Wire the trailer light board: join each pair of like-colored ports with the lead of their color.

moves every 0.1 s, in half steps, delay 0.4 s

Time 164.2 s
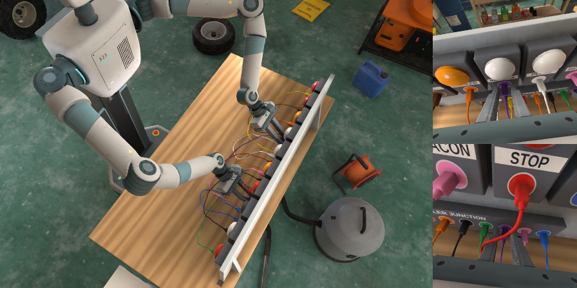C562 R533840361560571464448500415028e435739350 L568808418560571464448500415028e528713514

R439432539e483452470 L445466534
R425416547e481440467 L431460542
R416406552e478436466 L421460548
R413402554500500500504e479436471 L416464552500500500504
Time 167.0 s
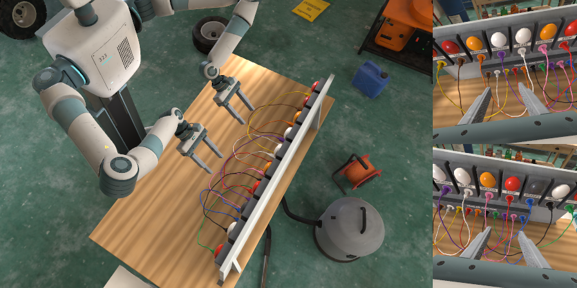C562 R495795384560571463447500415070e426710339 L530795441560571463448500415070e528707529

hold
hold
hold
hold
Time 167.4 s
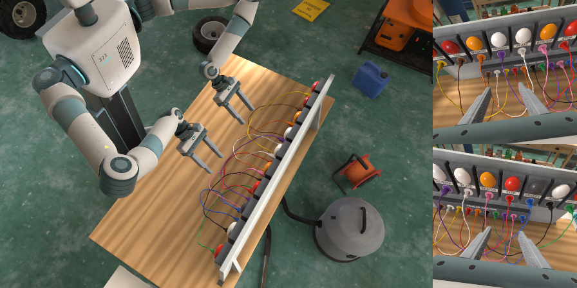C562 R495795384560571463447500415070e426710339 L530795441560571463448500415070e528707529

done
